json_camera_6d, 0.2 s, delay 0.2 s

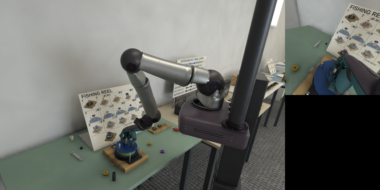R -93 277 1067, -26 96 7, -79 -26 56, 8, tips 18 30 106, 18 62 108, 6 44 66, -10 42 58, -22 41 53. Base. Camera 732, 6 -93 -35
{"arm": {"position": [-0.093, 0.277, 1.067], "rotation": [-0.553, -0.095, -0.828, -0.790, -0.255, 0.557], "gripper": 0.008, "thumb": [0.018, 0.030, 0.106], "index": [0.018, 0.062, 0.108], "middle": [0.006, 0.044, 0.066], "ring": [-0.010, 0.042, 0.058], "little": [-0.022, 0.041, 0.053]}, "base": [0.000, 0.000, 0.000]}

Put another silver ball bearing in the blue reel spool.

{"arm": {"position": [-0.093, 0.276, 1.068], "rotation": [-0.553, -0.094, -0.828, -0.790, -0.255, 0.557], "gripper": 0.010, "thumb": [0.018, 0.028, 0.107], "index": [0.018, 0.064, 0.108], "middle": [0.006, 0.045, 0.063], "ring": [-0.010, 0.043, 0.057], "little": [-0.022, 0.042, 0.051]}, "base": [0.000, 0.000, 0.000]}
